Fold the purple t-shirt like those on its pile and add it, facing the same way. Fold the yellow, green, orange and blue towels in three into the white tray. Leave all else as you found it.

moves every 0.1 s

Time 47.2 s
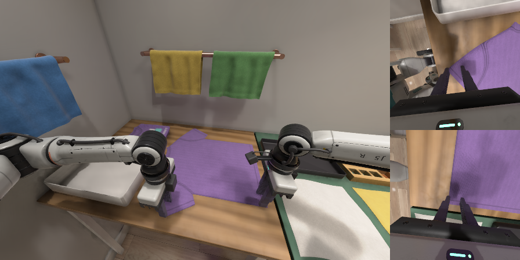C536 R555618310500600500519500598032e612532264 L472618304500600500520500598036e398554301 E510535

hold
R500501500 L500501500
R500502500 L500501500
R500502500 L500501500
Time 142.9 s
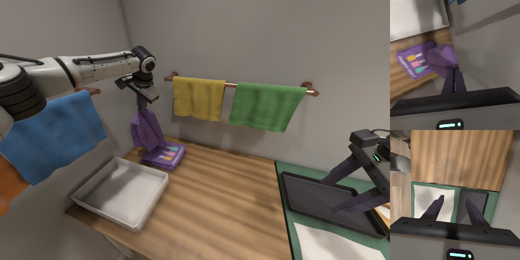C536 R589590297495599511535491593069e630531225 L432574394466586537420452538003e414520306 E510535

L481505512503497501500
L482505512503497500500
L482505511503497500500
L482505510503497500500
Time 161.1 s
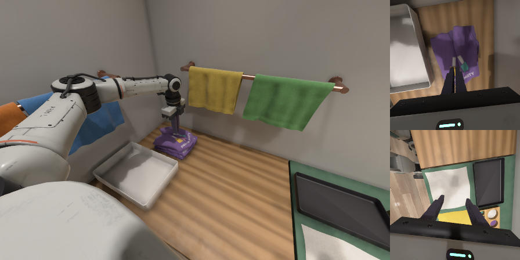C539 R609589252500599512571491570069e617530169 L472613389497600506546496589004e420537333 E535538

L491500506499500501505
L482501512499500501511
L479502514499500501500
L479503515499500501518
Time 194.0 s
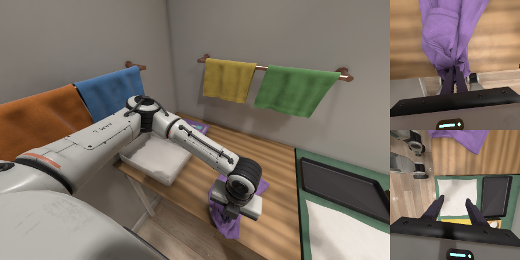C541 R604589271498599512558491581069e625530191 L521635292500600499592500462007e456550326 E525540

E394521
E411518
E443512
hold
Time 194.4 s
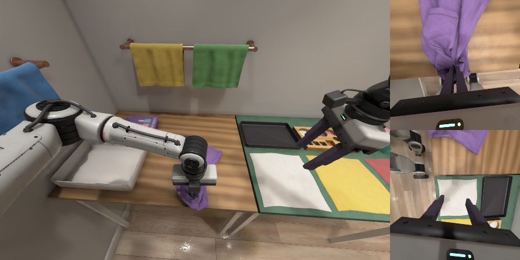C545 R579587311494599510521491597069e630528245 L495633298500600500600500501007e421548303 E502545

hold
hold
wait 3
L500500500500500500540
L500500500500500500540
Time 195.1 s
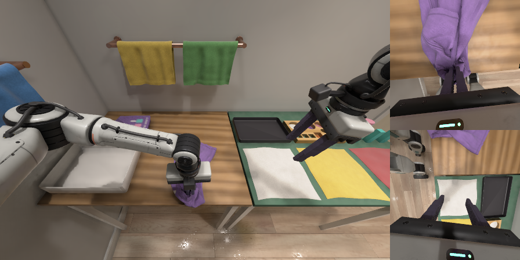C546 R576587314493599510518491598069e629528250 L492633298500600500600500505007e419548301 E500545

L500500500500500500540
L500500500500500500540
L500500500500500500528
hold
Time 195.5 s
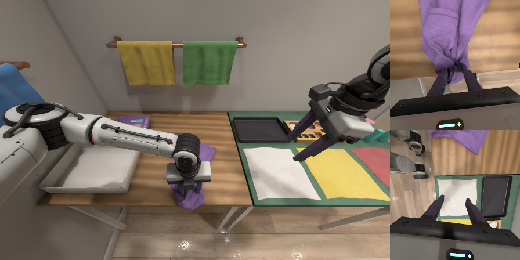C546 R576587314493599510518491598069e629528250 L492633298501600500600499505047e419548301 E500545

hold
L500498503
L500495507
L499485507
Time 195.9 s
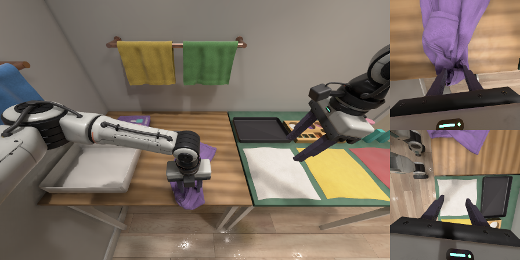C546 R576587314493599510518491598069e629528250 L492631299501600499600500505050e419547301 E500545

L498475505
L497470504
L497469504500500500497
L495475506500501499497
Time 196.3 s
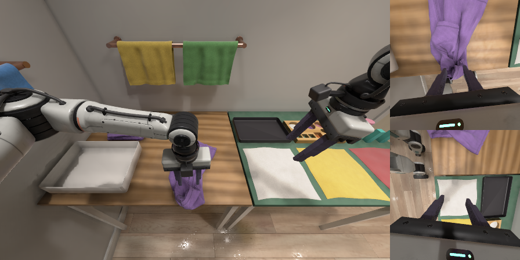C546 R576587314493599510518491598069e629528250 L491618302501600500600499505048e416541301 E500545

L492482508500501498500
L488486510500501498500
L485486511500501498500
L481487512500501497500
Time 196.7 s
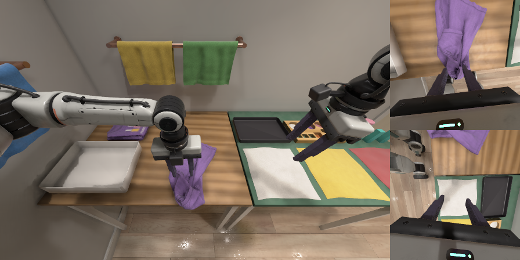C546 R576587314493599510518491598069e629528250 L485611306505600500600495503047e409538298 E500545

L477489513500501497496
L473490515500501497500
L471491516500501498500e473493485
L469492517500501498500
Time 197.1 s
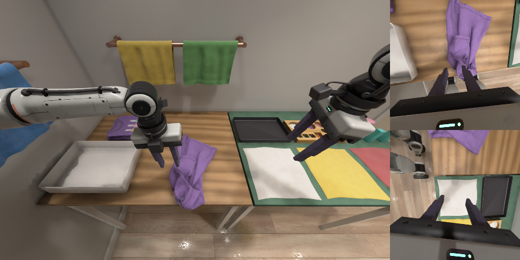C546 R576586314493599510518491598069e629527250 L473606313509600500600491501043e396535292 E500545

L468494517500501498500
L468495517500501498500
L468497516500501498496
L468498516500501498500
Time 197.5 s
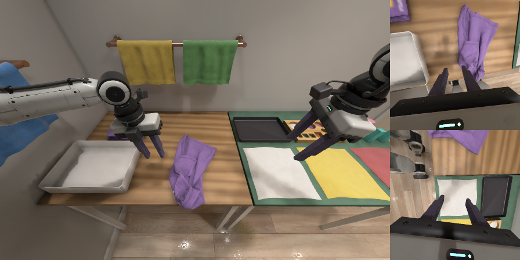C546 R576586314493599510518491598069e629528250 L458604321513599500599487500043e385536284 E500545

L471499515
L482500509
L494501503500500500500
hold
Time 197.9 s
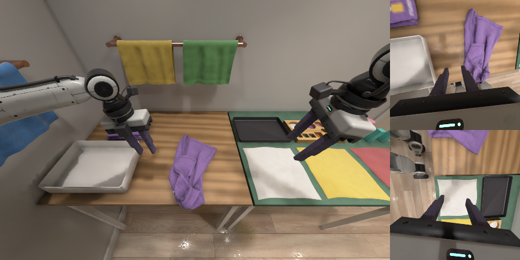C546 R576586314493599510518491598069e629528250 L452604324514599500599486499039e381536281 E500545

hold
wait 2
R494504504499505500500
R488509509499510501497
R485511511499512501500
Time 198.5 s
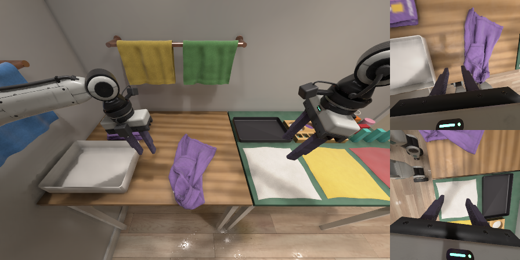C546 R572589316494599509528493596069e628527254 L452604324514599500599486499039e381536281 E500545

R485510511499513501500
R484511512499513501500
R483511513499513501496
R483512513499514501500e489496519
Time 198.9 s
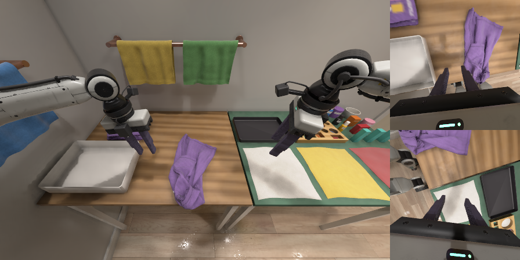C546 R565594322495600508547495588062e623526262 L452604324514599500599486499039e381536281 E500545

R483512512499515501500e488496519
R482513512499516501500e487498519
R482514513499516501495
R482513514499516501500
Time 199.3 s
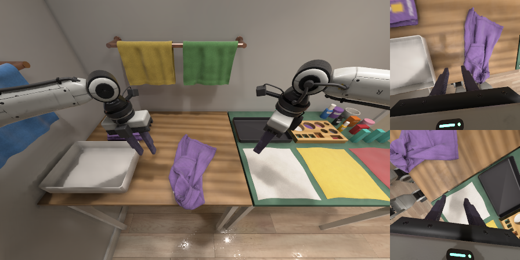C546 R557600328495600507567498574057e617526272 L452605324514599500599486499039e381537281 E500545

R481513513499517502500 L500499500
R481514513499517502500
R482515513499517501495
R482514513499517501500
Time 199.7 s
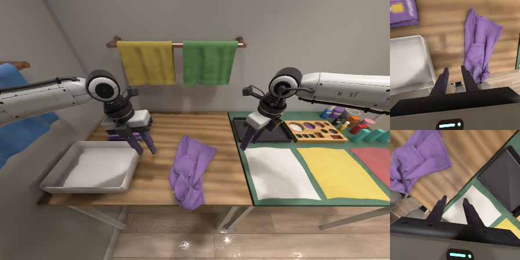C546 R549607333495600506585501553052e609527280 L452605324514599500599486499039e381537281 E500545

R481514512499518501500
R482514512499518501500
R483515512499517501495
R483515512499517500500
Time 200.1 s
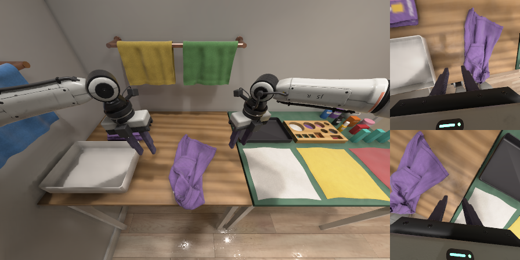C546 R541614339496600505596503528047e601530287 L452605324514599500599486499039e381537281 E500545

R483514511499518500500e479503514
R483513511499517500500
R484513511499517500495
R485514510499517499500
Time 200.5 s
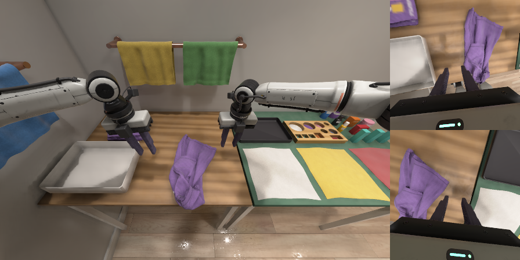C546 R533620344497600503600503501042e591533294 L452605324514599500599486499039e381537281 E500545

R485513509500516499500
R486513509500515500500
R487512509499515500496
R487512508499514500500
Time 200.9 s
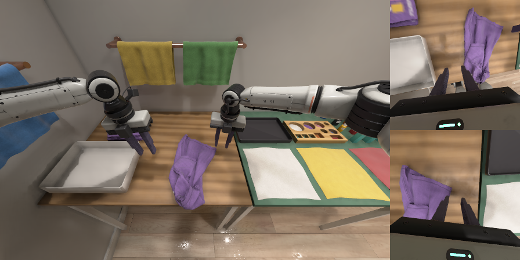C546 R527626348499600502597502477038e582536298 L452605324514599500599486499039e381537281 E500545

R487511508499514500500
R488511507499514499500
R489510506500513499496
R490510506500511500500
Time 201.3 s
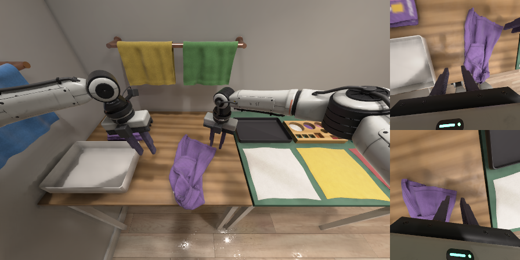C546 R522631351500600500590500457034e574540300 L452605324514599500599486499039e381537281 E500545

R492508506500510500500
R495505503500507500500
hold
hold
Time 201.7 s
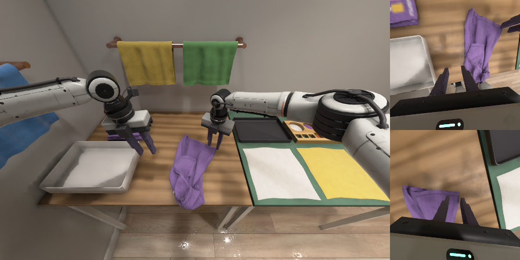C546 R520632352500600500587500450034e570542301 L452605324514599500599486499039e381537281 E500545

hold
hold
hold
R500503500
R499508499
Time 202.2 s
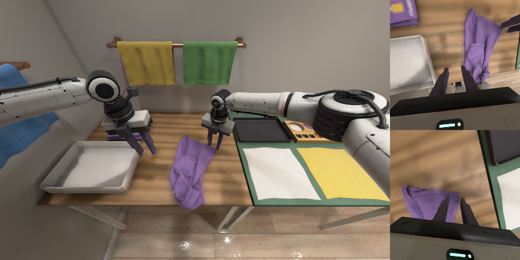C546 R520633352500600500587500450034e571542301 L452605324514599500599486499039e381537281 E500545

R498511499
R498511499
R499511499
R499512499
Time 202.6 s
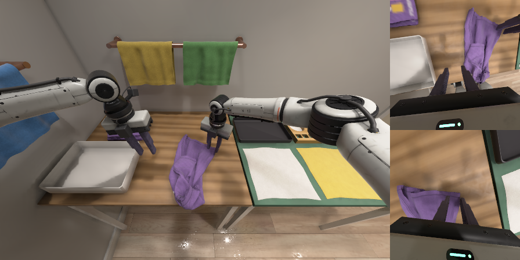C546 R520638351500600500587500450034e569545301 L452605324514599500599486499039e381537281 E500545

R498511499
R498509499
hold
R500502500
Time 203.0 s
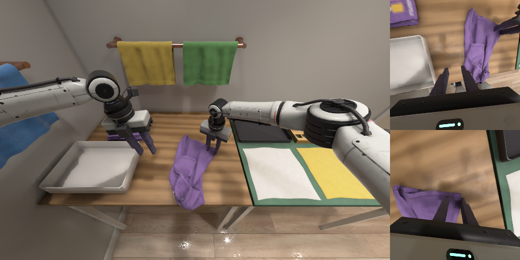C546 R519642351500600500587500450034e568547301 L452605324514599500599486499039e381537281 E500545

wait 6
R500501500
R500502500
R500503500
hold
R500503500
hold
hold
hold
R501504500
hold
hold
R500503500500500499496
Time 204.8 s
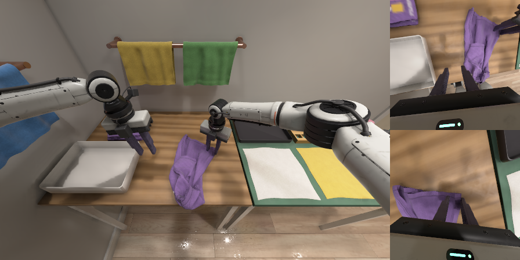C546 R519642351500600500587501450033e568548301 L452605324514599500599486499039e381537281 E500545

hold
R499503500499500500490
R499504500499500500490
R500503500500500499497
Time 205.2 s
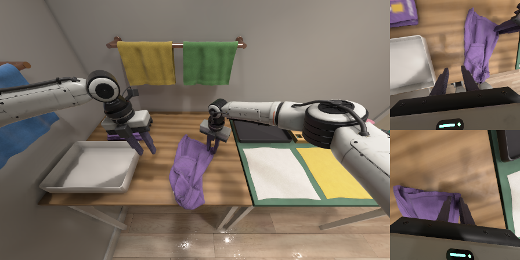C546 R519642351500600500587500450023e568548301 L452605324514599500599486499039e381537281 E500545

R500503500
R500504500500500500497
R499504500
R499503500499500499496
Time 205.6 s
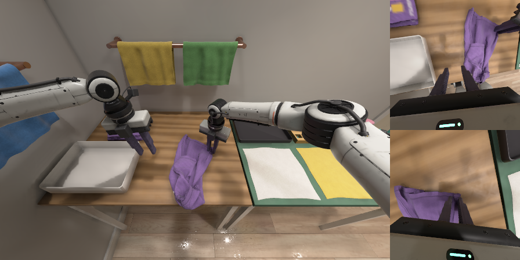C546 R518642352499600501587501450015e567548301 L452605324514599500599486499039e381537281 E500545

hold
R499504500500500500496
hold
R499504500500499500497
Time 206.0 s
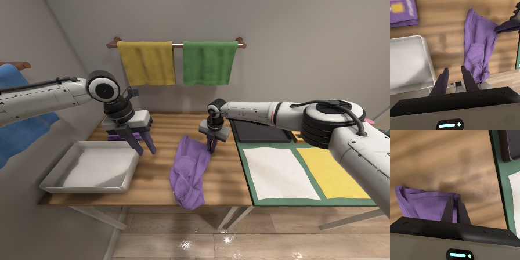C546 R518642352500600501587501450007e567548301 L452605324514599500599486499039e381537281 E500545

hold
R499504500499500500497
hold
R498504500
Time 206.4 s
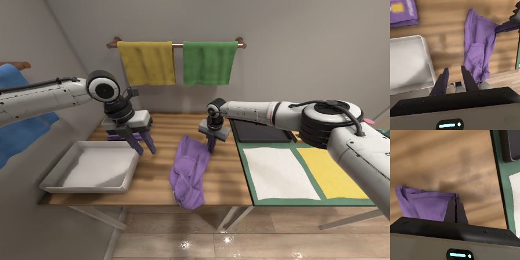C546 R517642352500600500587500451003e566548301 L452605324514599500599486499039e381537281 E500545

hold
R498503500
R499504500
hold
hold
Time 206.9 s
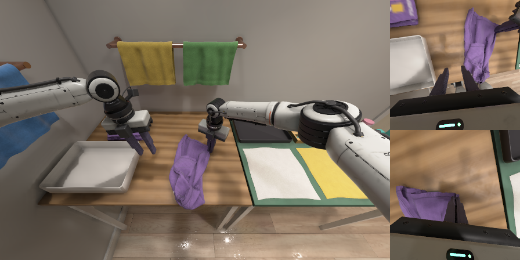C546 R517642352500600500587500451003e565548301 L452605324514599500599486499039e381537281 E500545

hold
hold
R499503500
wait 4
R501502500500499500500 L502502508501501500500
R502500500501498500500 L505505515503501501500
R502498500501498499500 L507506518504501502500
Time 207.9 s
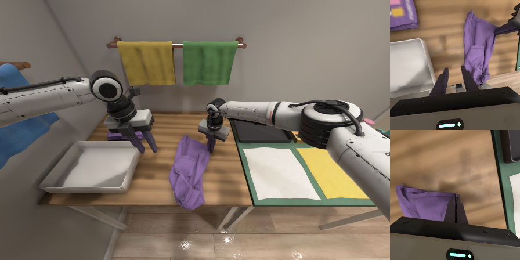C546 R517642352500600501588500452003e566548301 L453606327513599502599487498039e383537282 E500545

R503496500501498499500 L508506519504501501500
R503495501501497500500 L508506520504501501500
R504495501501497500500 L508507520504501501500
R504495501502497500500 L509508521504501502500
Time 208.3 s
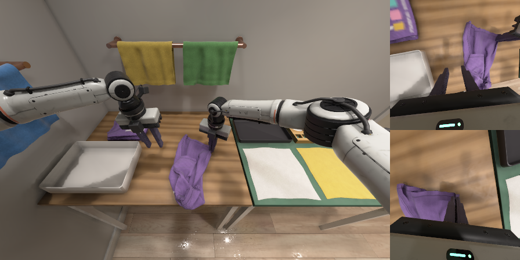C546 R519640352500600502589501455003e568546301 L457608336512599507599489495039e388538287 E500545

R505495502502497500500 L510508522504501502497e515499512
R506496502501497500500 L511508523505501501500
R507496501501497500500 L511508523506501501500
R507496502501497500500 L512509522505501501500
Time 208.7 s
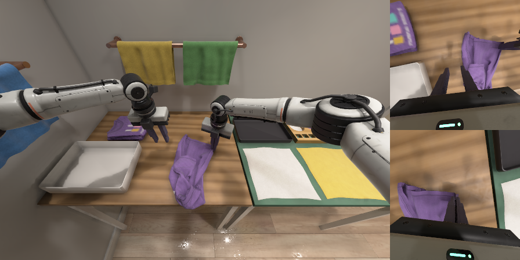C546 R521638353500600504591502459003e572544300 L461612345509599512599491493036e395539292 E500545

R507496502501496499500 L512509522505502502500
R507497502501496499500 L512510522505502502500
R508498503502497500500 L512511522505501502500
R508498504503496500500 L513511521505502502500
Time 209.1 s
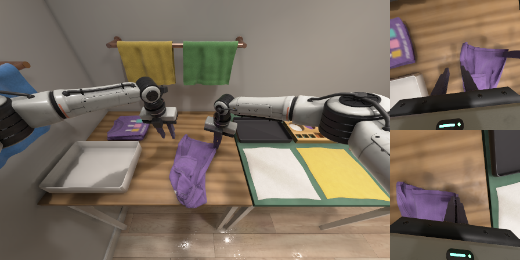C546 R525636354500600507593502465003e575543300 L467617356507598520599495490036e404541296 E500545

R508498504503495499500 L513510521505503502500
R509498505504495499500 L513510520505503503500
R509498506504495499500 L514510519505503503500
R509498508504495500500 L513510518505503503500
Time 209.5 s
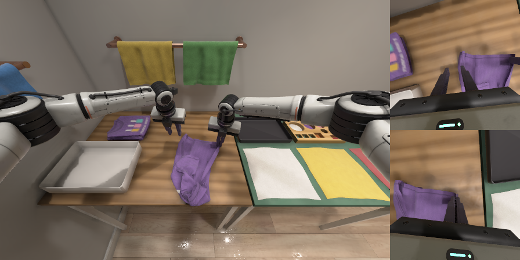C546 R529635356501599513596503472003e578542299 L473621365504596526599500486036e414544300 E500545

R509499508504495500500 L512510517505503502500
R509499507503496499500 L512510516504503502500
R509499507503496499500 L512510515504503503500
R509500508503496499500 L512509513504503502500
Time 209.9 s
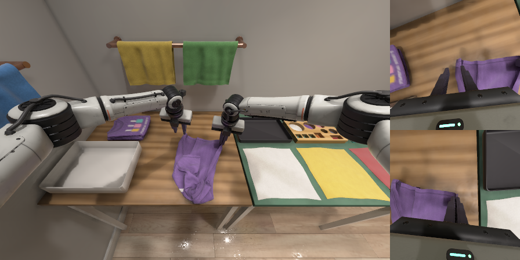C546 R533635360501598518598503479003e582541298 L479626372501595532598505481036e423547301 E500545

R508500507503497500500 L510508511503502502500
R505500504502498500500 L506505507502501501500
hold
hold
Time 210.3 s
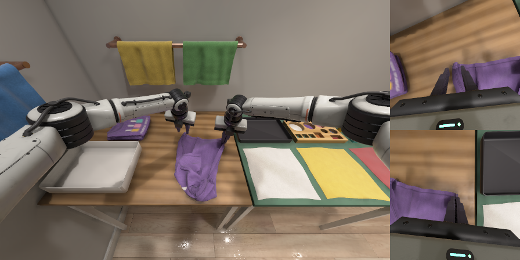C546 R535635362500598521598503482003e583541297 L481628375500594534598507479036e427549302 E500545

hold
hold
hold
L500499501
hold
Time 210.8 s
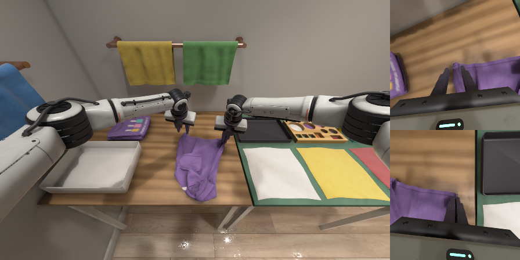C546 R535635362500598521598503482003e583541297 L481628375500594535598507479036e427549302 E500545

hold
hold
L500505501
L501510501500499500500e503502499
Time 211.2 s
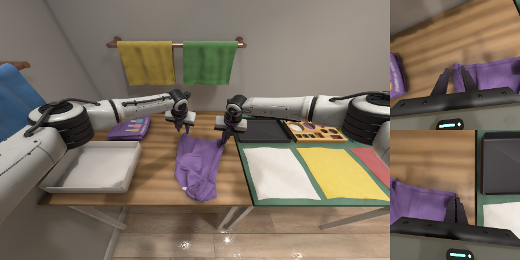C546 R535635362500598521598503482003e583541297 L481629375500594534598507479036e428549302 E500545

L501512501e505503500
L501512502500499499500
L501514501500499499500
L501514501500499500500
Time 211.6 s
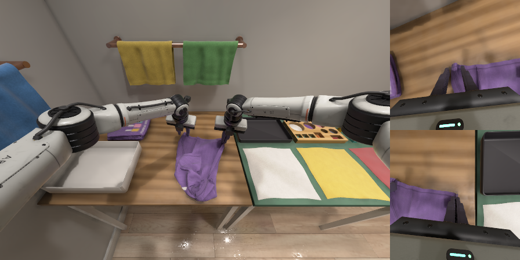C546 R535634362500598521598503482003e583541297 L482635376500594534598507481036e430551302 E500545

L501512501500499500500
L501510502
L501506501500499500500
hold
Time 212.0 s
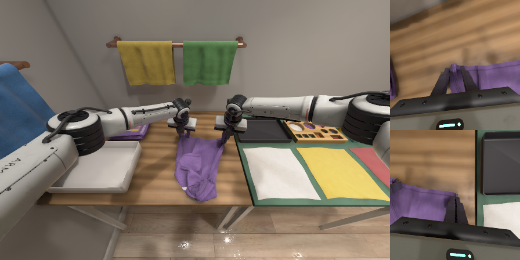C546 R535635362500598521598503482003e583541297 L482639376500594534598506483036e432554301 E500545

hold
L499500500501500500492
hold
hold
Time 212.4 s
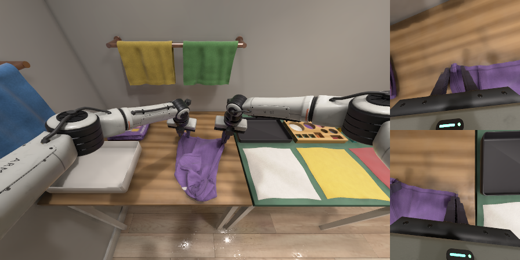C546 R535635362500598521598503482003e583541297 L482639376500594535598507483028e432554301 E500545

L500500500499500499490
hold
L500500500500500500500
hold
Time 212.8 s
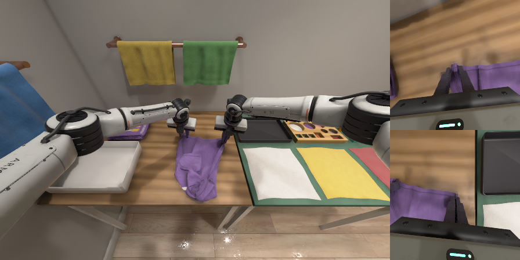C546 R535635362500598521598503482003e583541297 L482639376500594534598506483026e432554301 E500545

L501500500500500500493
hold
L500500500
hold
L500500500500500500493
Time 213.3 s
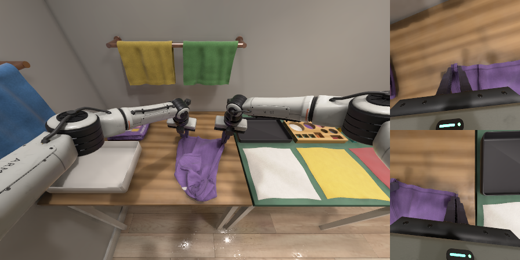C546 R535635362500598521598503482003e583541297 L482639376500594534598506483012e432554301 E500545

hold
hold
hold
L500500500500500500495
hold
